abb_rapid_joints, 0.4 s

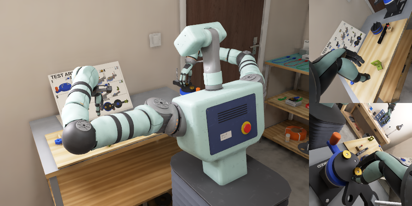R joints 92 67 -68 78 -80 101 75, 539 -215 158, 1 0 -100, -26 97 0, 21, tips 13 21 105, 18 55 106, 4 55 105. L joints 117 134 -84 135 136 -78 24, 341 360 229, 0 0 -100, -91 42 0, 32, tips 12 -17 105, 20 -62 106, 6 -62 105. Torso joints 191. Base. Camera -638 628 692, 80 -43 -41, -49 -87 -5
T_ROB_R: MoveAbsJ [92.2,67.1,-67.9,78.2,-80.1,100.9,75.5], vmax, fine, tool0;
T_ROB_R: g_MoveTo 21.1;
T_ROB_R: Set_thumb [12.8,21.5,104.8];
T_ROB_R: Set_index [18.0,55.3,105.9];
T_ROB_R: Set_middle [3.7,55.0,105.1];
T_ROB_L: MoveAbsJ [117.5,134.1,-84.2,134.9,136.5,-77.9,24.3], vmax, fine, tool0;
T_ROB_L: g_MoveTo 32.5;
T_ROB_L: Set_thumb [12.3,-16.6,105.1];
T_ROB_L: Set_index [20.3,-61.7,105.6];
T_ROB_L: Set_middle [5.5,-61.7,105.4];
Set_torso [191.3];
Set_base [0.0,0.0,0.0];

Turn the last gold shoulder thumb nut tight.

T_ROB_R: MoveAbsJ [89.6,70.3,-65.2,83.6,-79.5,92.0,90.9], vmax, fine, tool0;
T_ROB_R: g_MoveTo 1.5;
T_ROB_R: Set_thumb [15.7,51.0,92.5];
T_ROB_R: Set_index [17.1,35.0,97.2];
T_ROB_R: Set_middle [3.6,47.9,101.4];
T_ROB_L: MoveAbsJ [117.5,133.9,-84.3,134.8,136.4,-77.9,24.3], vmax, fine, tool0;
T_ROB_L: g_MoveTo 32.8;
T_ROB_L: Set_thumb [12.5,-15.9,105.1];
T_ROB_L: Set_middle [5.5,-61.9,105.4];
Set_base [-0.1,0.0,0.0];
